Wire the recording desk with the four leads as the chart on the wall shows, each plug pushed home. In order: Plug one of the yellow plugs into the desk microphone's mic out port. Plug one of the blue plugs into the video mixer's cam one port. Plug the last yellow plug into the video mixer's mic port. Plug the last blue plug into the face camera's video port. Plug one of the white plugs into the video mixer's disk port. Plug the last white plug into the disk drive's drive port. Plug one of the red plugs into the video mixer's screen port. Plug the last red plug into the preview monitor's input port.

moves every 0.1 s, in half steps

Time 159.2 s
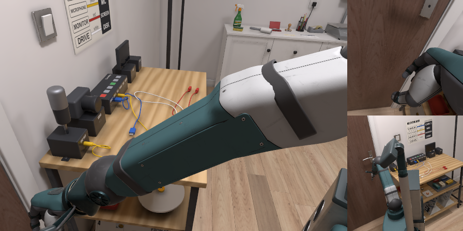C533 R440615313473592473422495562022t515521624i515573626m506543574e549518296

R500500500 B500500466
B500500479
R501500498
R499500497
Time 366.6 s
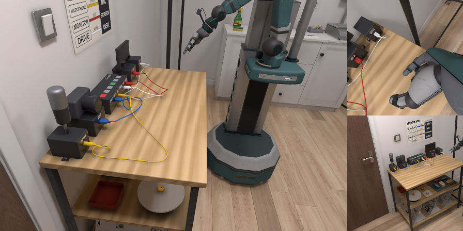C533 R522588544445554436478565573032t515515625i515579625m506544574e636500565

done
